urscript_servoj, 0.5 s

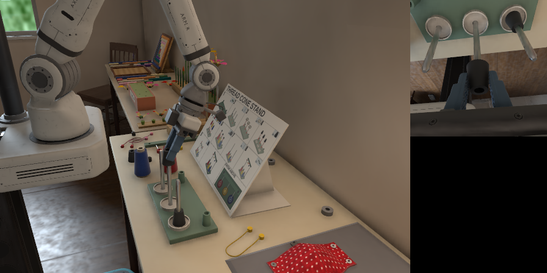R joints 23 28 131 -14 46 -11, 323 -153 185, -44 -1 -90, 0 -100 1, 28. Torso joints 590. Base. Camera 156 -894 576, 31 86 -41, 94 -34 1
servoj([0.3974, 0.4857, 2.2823, -0.2453, 0.8068, -0.1851])
rq_move(190)
set_torso([0.590])
set_base([0.000, 0.000, 0.0000])

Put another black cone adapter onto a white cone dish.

servoj([0.3996, 0.6428, 2.2702, -0.2887, 0.6658, -0.1295])
rq_move(208)
